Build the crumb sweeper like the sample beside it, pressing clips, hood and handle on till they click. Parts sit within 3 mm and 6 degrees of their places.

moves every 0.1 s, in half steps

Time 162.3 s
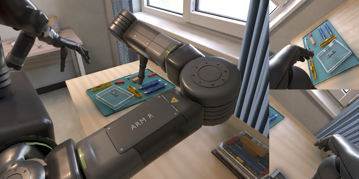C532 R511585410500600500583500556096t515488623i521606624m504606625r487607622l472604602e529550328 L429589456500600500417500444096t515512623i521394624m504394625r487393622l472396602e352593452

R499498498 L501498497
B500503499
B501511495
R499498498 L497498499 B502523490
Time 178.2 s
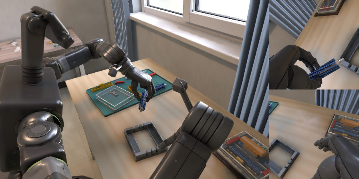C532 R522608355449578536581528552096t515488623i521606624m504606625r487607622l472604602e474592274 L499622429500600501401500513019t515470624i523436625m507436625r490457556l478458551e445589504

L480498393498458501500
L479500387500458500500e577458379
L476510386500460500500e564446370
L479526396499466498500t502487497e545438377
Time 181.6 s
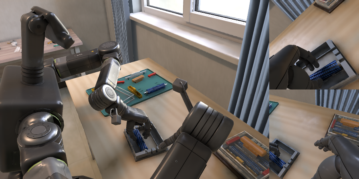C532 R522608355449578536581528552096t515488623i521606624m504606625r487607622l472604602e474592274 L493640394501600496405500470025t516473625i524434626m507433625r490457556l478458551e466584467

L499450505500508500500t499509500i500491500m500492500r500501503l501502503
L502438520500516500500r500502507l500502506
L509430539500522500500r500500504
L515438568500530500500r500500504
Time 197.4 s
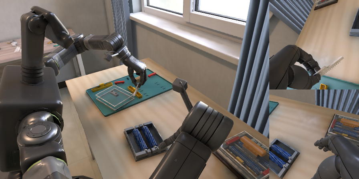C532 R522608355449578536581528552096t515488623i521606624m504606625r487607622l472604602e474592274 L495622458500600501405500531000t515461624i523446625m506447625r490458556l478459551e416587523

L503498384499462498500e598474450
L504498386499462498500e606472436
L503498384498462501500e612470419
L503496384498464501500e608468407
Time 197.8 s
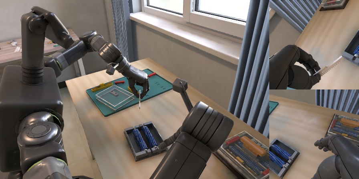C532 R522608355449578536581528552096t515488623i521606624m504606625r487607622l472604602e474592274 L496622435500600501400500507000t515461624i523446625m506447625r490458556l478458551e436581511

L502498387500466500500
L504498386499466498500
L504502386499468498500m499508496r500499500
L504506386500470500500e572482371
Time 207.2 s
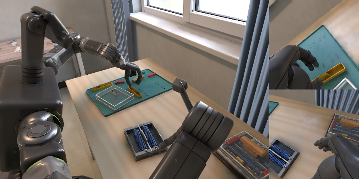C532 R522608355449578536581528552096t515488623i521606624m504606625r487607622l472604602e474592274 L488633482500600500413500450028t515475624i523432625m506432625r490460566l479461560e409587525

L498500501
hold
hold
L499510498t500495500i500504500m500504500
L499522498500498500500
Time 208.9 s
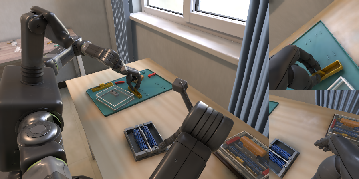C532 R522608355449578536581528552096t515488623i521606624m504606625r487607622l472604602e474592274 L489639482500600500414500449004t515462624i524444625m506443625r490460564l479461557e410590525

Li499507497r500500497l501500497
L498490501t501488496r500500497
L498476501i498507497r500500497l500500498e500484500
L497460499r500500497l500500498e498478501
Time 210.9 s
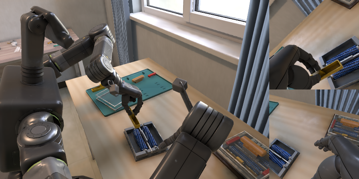C532 R522607355449578536581528552096t515488623i521606624m504606625r487607622l472604602e474591274 L488623407493600498407492464003t515462624i523444625m507443625r490458556l478458551e458568480

L496518395497506502500e534492401
L496530419e525502422
L496540451500502500500e519514449
L497536479500502500500
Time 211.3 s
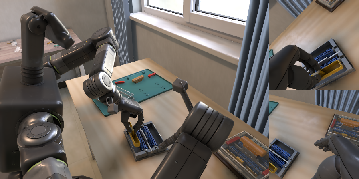C532 R522608355449578536581528552096t515488623i521606624m504606625r487607622l472604602e474592274 L487629392492600498406491466003t515462624i523444625m507443625r490458556l478458551e463568464

L499518494
hold
hold
hold
L498502504499500498500
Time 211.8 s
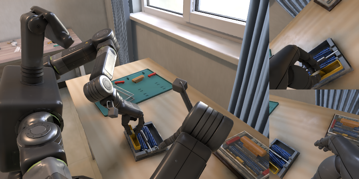C532 R522608355449578536581528552096t515488623i521606624m504606625r487607622l472604602e474591274 L488631392492600498406492466003t515462624i523444625m507443625r490458556l478458551e464569463

L499508505501500497500
L499512505
L498512501
L497512499
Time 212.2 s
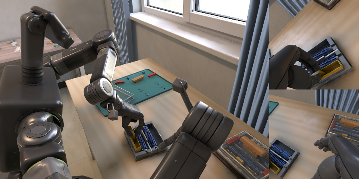C532 R522608355449578536581528552096t515488623i521606624m504606625r487607622l472604602e474591274 L488634392493600498406493466003t515462624i523444625m507443625r490458556l478458551e464570463

L497514499
L496516500
L494516501
L494514501
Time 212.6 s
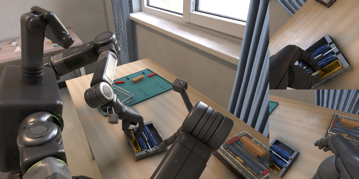C532 R522608355449578536581528552096t515488623i521606624m504606625r487607622l472604602e474591274 L487637392493600498406493466003t515462624i523444625m507443625r490458556l478458551e465572463

L496510500e506522499
L497508499e507530500
L498508501e507532503
hold
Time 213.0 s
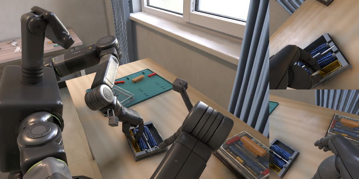C532 R522607355449578536581528552096t515488623i521606624m504606625r487607622l472604602e474592274 L487639392493600498406493466004t515462624i523444625m507443625r490458556l478458551e466577463

L498502501
hold
hold
L498498501t501493498i500503499m499504498
Lt500501500i500501500m500501500
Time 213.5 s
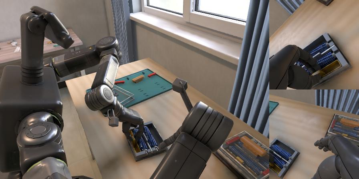C532 R522608355449578536581528552096t515488623i521606624m504606625r487607622l472604602e474591274 L487639392493600498406493466004t515462624i523444625m507443625r490458556l478458551e466578463

Li500499500m500499500
Lt500501500i499499500m500498500
Lt500501500i500497500m500497500
L498494501t500502500i500497500m500497500
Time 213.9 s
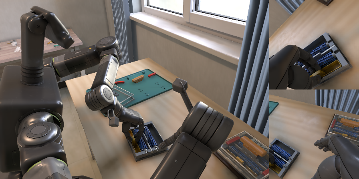C532 R522608355449578536581528552096t515488623i521606624m504606625r487607622l472604602e474592274 L487639392493600498406493466008t515465625i523442625m507441625r490458556l478458551e466578463

L498484501t500508500i500492500m500492500r500500503l500502503
L497472502t500509500i500491500m500492500r500501504
L497460502500496500500r500502507l501502506
L495454508500492500500t500504500l500500504
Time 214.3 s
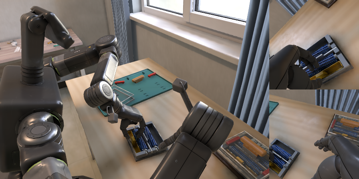C532 R522608355449578536581528552096t515488623i521606624m504606625r487607622l472604602e474592274 L487635392493600498406493466025t515473625i524433625m507433625r490459560l478460554e466576463

L488444523500484500500m500499500r500500503l500500502e484446512
L479440547502478499500r500500502l500500502e468414521
L469446572502470499500r500500502e460410538
L462464588502464499500r500500502e454426551
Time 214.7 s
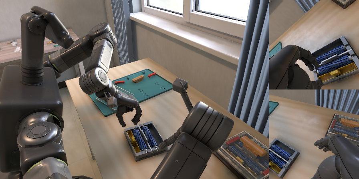C532 R522607355449578536581528552096t515488623i521606624m504606625r487607622l472604602e474591274 L484624401494600498412494452028t515475625i524432625m507432625r490460565l478460558e460562468

L459482595502462499500l501500501e455444553
L461490594502462499500e459462552
L461496591503462501500e465480551
L464498587503460501500l500500501e462476546
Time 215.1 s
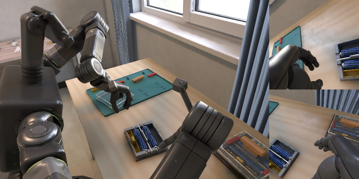C532 R522607355449578536581528552096t515488623i521606624m504606625r487607622l472604602e474591274 L477622417495600497425494434028t515475625i524432625m507432625r490459566l479460559e451553479

L463500583503460501500e457468537
L465498582502460499500e455472538
L464498580503462501500e451466534
L467498581503462501500e450470533
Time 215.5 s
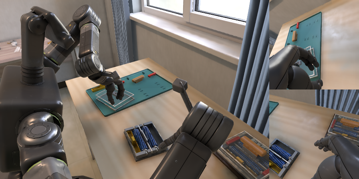C532 R522608355449578536581528552096t515488623i521606624m504606625r487607622l472604602e474592274 L469622435497600497449495414028t515475625i524432625m507432625r490459566l479460560e442548487

L466498579503460501500e453480538
L466500576502460499500
L467498578502462499500
L467498578502462499500
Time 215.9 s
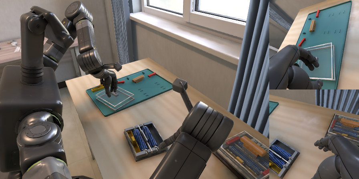C532 R522608355449578536581528552096t515488623i521606624m504606625r487607622l472604602e474591274 L463622451498600497474497404028t515475625i524432625m507432625r490459566l479460560e432546496

L466498579503462501500
L466498579503460501500
L464498580503462501500
L465498582503462498500
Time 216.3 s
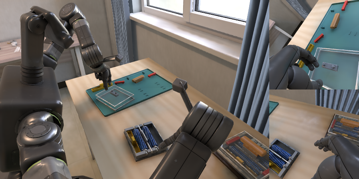C532 R522608355449578536581528552096t515488623i521606624m504606625r487607622l472604602e474591274 L456622466498600498500498400028t515475625i524432625m507432625r490459566l479460560e421548506

L463498585503462498500e432518546
L463498590502460499500e426524544
L459502595503460501500e422530545
L458508597503462501500
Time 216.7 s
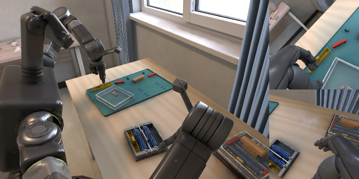C532 R522608355449578536581528552096t515488623i521606624m504606625r487607622l472604602e474592274 L449622484500600499527499404028t515475625i524432625m507432625r490459566l479460560e406553516

L461522594504464500500
L464534584503468498500
L474544558502476499500
L486546532502484499500
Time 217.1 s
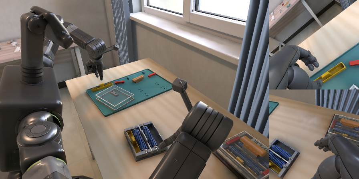C532 R522608355449578536581528552096t515488623i521606624m504606625r487607622l472604602e474592274 L442628500500600500547499412028t515475625i524432625m507432625r490459566l479460560e393563523

L495530510
hold
L497500499500500500500
hold
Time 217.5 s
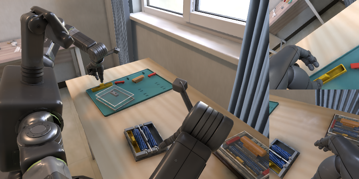C532 R522607355449578536581528552096t515488623i521606624m504606625r487607622l472604602e474592274 L441633501500600500550500414028t515475625i524432625m507432625r490459566l479460560e394566523

hold
hold
L501510497t500496500i500503500m500502500
L502522496t500494500i500505500m500505500
L502528496i500505500
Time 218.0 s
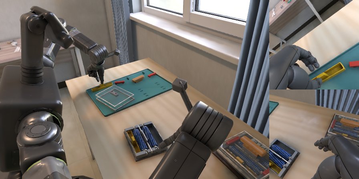C532 R522608355449578536581528552096t515488623i521606624m504606625r487607622l472604602e474592274 L442636501500600500550500414020t515470625i524436625m507435625r490459566l479460560e395566523

L500524500500502500500t500495500i500505500m500505500e512500497
L498518501t500495500i500505500m500505500e508498498
L498510501t500495500i500505500m500505500e504502500
Lt500495500i500505500m500505500
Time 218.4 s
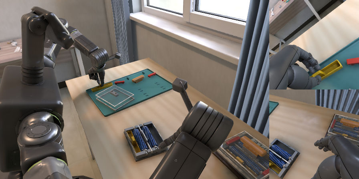C532 R522607355449578536581528552096t515488623i521606624m504606625r487607622l472604602e474592274 L442639501500600500549500413008t515465625i524442626m507441625r490459566l479460560e397567523

L498500501t500495500i500505500m500505500
Li500506500m500505500
Lt500496498i500502499m500501499
Lt501490497i499504498m499503498r500500499l500500498
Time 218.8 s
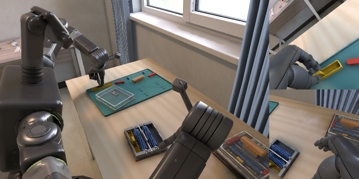C532 R522608355449578536581528552096t515488623i521606624m504606625r487607622l472604602e474592274 L442639501500600500549500413005t515464625i524444626m507444625r490459566l479460560e397567523

Lt502485494i498506497m499505497r500500497
Lt502485494i498507497m499506497l501500497
Lt502485495i498508497m500507497r500500497
Lr500500497l501499498
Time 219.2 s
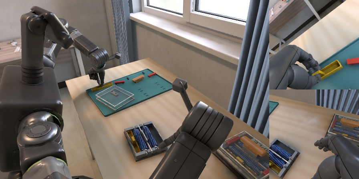C532 R522608355449578536581528552096t515488623i521606624m504606625r487607622l472604602e474592274 L442639501500600500549500413003t515462624i524444625m507444625r490459562l479460556e397567523

L497490499r500500497l500500498
L497476499r500500497l500500498
L499462498
L501454497500504500500m499507497r500499497l500499498
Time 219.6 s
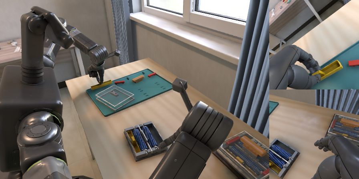C532 R522608355449578536581528552096t515488623i521606624m504606625r487607622l472604602e474592274 L442634501500600500549500413003t515462624i524444625m507444625r490460559l479460554e396566523

L509446483500512500500
L521440462500522500500
L536446439502528499500r499499499l500499498
L549462422502534499500e575444457
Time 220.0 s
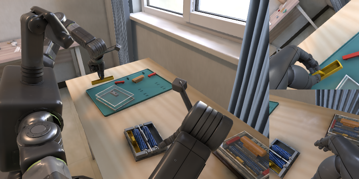C532 R522607355449578536581528552096t515488623i521606624m504606625r487607622l472604602e474592274 L447624492500600501535501406003t515462624i524444625m507444625r490458557l478459552e399559520

L554478411502538499500
L554490411502538499500r500499499
L550496416502538499500
L546498421502538499500
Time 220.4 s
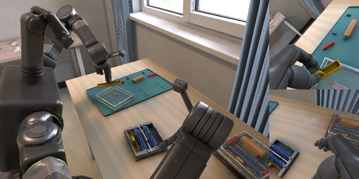C532 R522608355449578536581529552096t515488623i521606624m504606625r487607622l472604602e474592274 L459622475501600503510503401003t515462624i524444625m507444625r490457556l478458551e417551510

L545498424501540497500e564480448
L545498424499540498500
L545498427499540498500
L543500428502540499500
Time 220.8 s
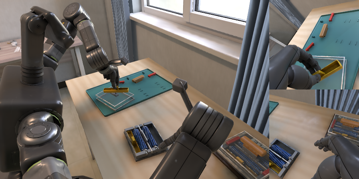C532 R522608355449578536581528552096t515488623i521606624m504606625r487607622l472604602e474592274 L468622460502600503482503402003t515462624i524444625m507444625r490457556l478458551e429547500

L542498430502540499500
L544498429502538499500
L542498430501538497500e539496453
L541498429501540497500e537498452
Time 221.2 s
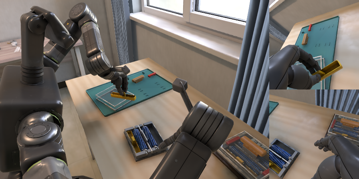C532 R522608355449578536581528552096t515488623i521606624m504606625r487607622l472604602e474591274 L476622448503600504460505408003t515462624i524444625m507444625r490457556l478458551e439547491

L541498429501540497500e534502456
L543498428502538499500e535506458
L544498429502538499500e533506457
L545498427501538497500e530506456
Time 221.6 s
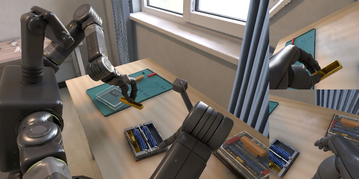C532 R522608355449578536581528552096t515488623i521606624m504606625r487607622l472604602e474591274 L487622431505600504434506425003t515462624i524444625m507444625r490457556l478458551e446547482

L545498424501538497500e530508456
L548498420501538497500e531512454
L550498416502540499500e531514454
L552502413502540499500
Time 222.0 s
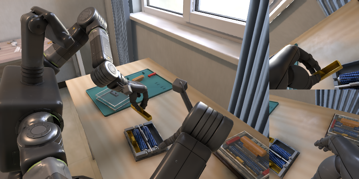C532 R522608355449578536581528552096t515488623i521606624m504606625r487607622l472604602e474592274 L497623415506600504417507445003t515462624i524444625m507444625r490457556l478458551e452549472

L554506411501538497500e543546458
L552518415501534497500e555582467
L540530434499526498500e552598478
L525542460499518498500e539588491
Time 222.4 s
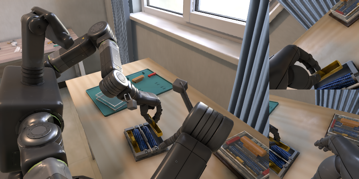C532 R522608355449578536581528552096t515488623i521606624m504606625r487607622l472604602e475592274 L507627399507600503407508464003t515462624i524444625m507444625r490457556l478458551e461562465

L510534482499510498500e522562498
L501520495e511532498
hold
hold
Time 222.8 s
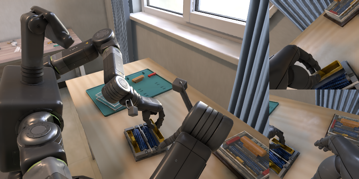C532 R522607355449578536581528552096t515488623i521606624m504606625r487607622l472604602e474591274 L508631398508600503406509467003t515462624i524444625m507444625r490457556l478458551e464570465

hold
L495504503501502497500e503510501
L493508504501502495500e505520504
L493510504e507526503
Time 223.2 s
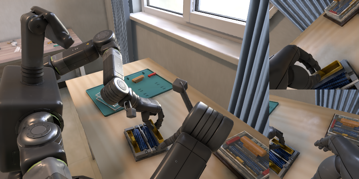C532 R522608355449578536581528552096t515488623i521606624m504606625r487607622l472604602e474592274 L508632398510599503406511468003t515462624i524444625m507444625r490457556l478458551e464572466

L497508502e507528500
L498512501e507530500
L498516501e506530499
L501516502e505532501
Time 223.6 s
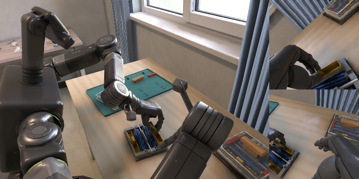C532 R522607355449578536581528552096t515488623i521606624m504606625r487607622l472604602e474592274 L508635398510599503406511468003t515462624i524444625m507444625r490457556l478458551e465577466

L501514502e505534501
L501512502e504532500
L498512501e504528500
L498510501e503526498
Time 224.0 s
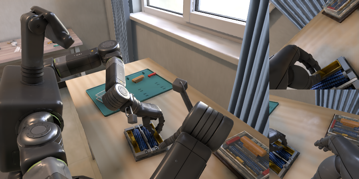C532 R522608355449578536581528552096t515488623i521606624m504606625r487607622l472604602e474591274 L508638398510599503406511468003t515462624i524444625m507444625r490457556l478458551e466583467

L496508500e503526498
L498502501e502516499
hold
hold
hold
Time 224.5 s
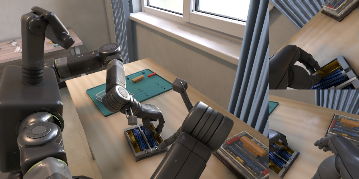C532 R522608355449578536581528552096t515488623i521606624m504606625r487607622l472604602e474592274 L508639399510599503406511468003t515462624i524444625m507444625r490457556l478458551e466586467

Lt501489496i499506498m499506497
Lt500496499i500502499m500502499
L497496499t500501500i500499500m500499500
Lt500501500
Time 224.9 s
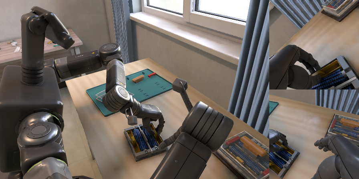C532 R522608355449578536581528552096t515488623i521606624m504606625r487607622l472604602e474592274 L508639398510599503406511468006t515464625i524443626m506443625r490457556l478458551e466586467

Lt500502500i500498500m500498500
L497496502t500502500i500498500m500497500
L497484502t500506500i500495500m500495500r500501501l500501501
L498470501t500510500i500490500m500490500r500503503
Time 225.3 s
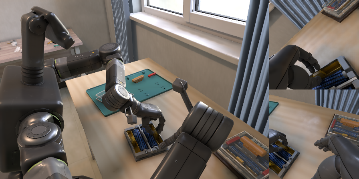C532 R522608355449578536581528552096t515488623i521606624m504606625r487607622l472604602e474592274 L508637398510599503406511468015t514468625i524439626m506438625r490458557l478459551e466586467

L498456504500502500500m500492500r500502506l501502505
L500450512501506502500r500501504l501501504
L500442535501512502500m500499500r500500503
L502442562501518502500r500500502l500500502
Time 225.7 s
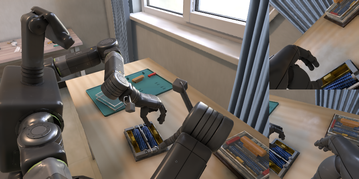C532 R522608355449578536581528552096t515488623i521606624m504606625r487607622l472604602e474592274 L508628403510599503404510473028t514475625i524432626m506432625r490460562l479460556e465582471

L503450591500522500500t501500500r500500502e456480601
L505470609499526503500r500500502l500500502e442492617
L505484621499530503500r500500502l500500502e427506623
L506494622502532503500r500500502
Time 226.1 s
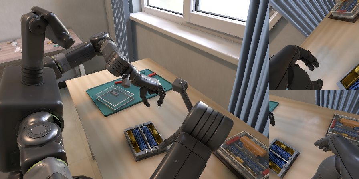C532 R522608355449578536581528552096t515488623i521606624m504606625r487607622l472604602e474592274 L509622424508600502401509492028t515475625i524432626m506432625r490460565l478460558e453580493

L506496622501534502500r500500502
L505498621501536502500l501500501
L506498622501538502500
L507498624502538503500
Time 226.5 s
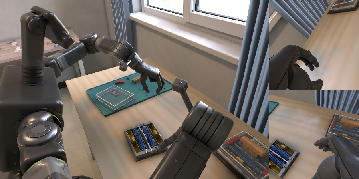C532 R522608355449578536581528552096t515488623i521606624m504606625r487607622l472604602e474591273 L511622448507600500402507517028t515475625i524432626m506432625r490460566l479461559e435585512

L506498622502538503500e423516551
L506498622502538503500e433514540
L506498622501538502500e448518529
L506498622501538502500e465520519
